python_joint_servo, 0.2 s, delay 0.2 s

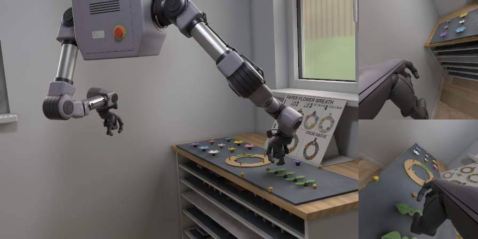R joints -21 44 88 79 -42 -60, 315 -467 48, 1 0 -100, 79 61 0, 15, tips 15 25 109, 23 68 110, 5 43 74, -11 40 66, -27 38 59. L joints -31 1 126 -6 -58 11, 305 290 154, 0 0 -100, -99 -15 0, 33, tips 15 -14 111, 24 -79 112, 5 -44 74, -11 -40 66, -27 -38 59. Torso joints 654. Base. Camera -1310 -871 519, 88 45 -16, 44 -90 -7
right.servo_j([-0.364, 0.765, 1.528, 1.378, -0.738, -1.051])
right.gripper.move(0.015)
right.move_thumb(0.015, 0.025, 0.109)
right.move_index(0.023, 0.068, 0.110)
right.move_middle(0.005, 0.043, 0.074)
right.move_ring(-0.011, 0.040, 0.066)
right.move_little(-0.027, 0.038, 0.059)
left.servo_j([-0.542, 0.021, 2.196, -0.097, -1.015, 0.189])
left.gripper.move(0.033)
left.move_thumb(0.015, -0.014, 0.111)
left.move_index(0.024, -0.079, 0.112)
left.move_middle(0.005, -0.044, 0.074)
left.move_ring(-0.011, -0.040, 0.066)
left.move_little(-0.027, -0.038, 0.059)
torso.move(0.654)
base.move(0.000, 0.000, 0.000)

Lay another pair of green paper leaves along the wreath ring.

right.servo_j([-0.354, 0.760, 1.506, 1.394, -0.746, -1.076])
left.servo_j([-0.541, 0.021, 2.196, -0.098, -1.015, 0.189])
left.move_index(0.023, -0.079, 0.112)
left.move_middle(0.005, -0.044, 0.075)
